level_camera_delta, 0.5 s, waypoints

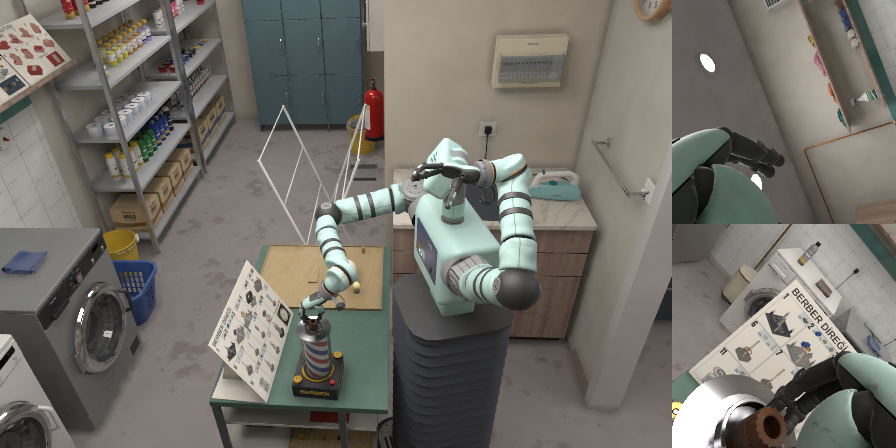R -140 1193 1191, -2 100 0, -100 -2 8, 17, tips 6 25 103, 20 56 105, 5 51 104. L 181 628 1018, -70 21 -68, 69 44 -58, 81, tips 13 10 103, 18 -89 104, 3 -90 105. Base. Camera 2340, -3 57 82, 100 6 0

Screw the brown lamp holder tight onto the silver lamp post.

R501500496500501498509t501495500i500503500m501504500 L500500497t500500500i500500500 B500500500
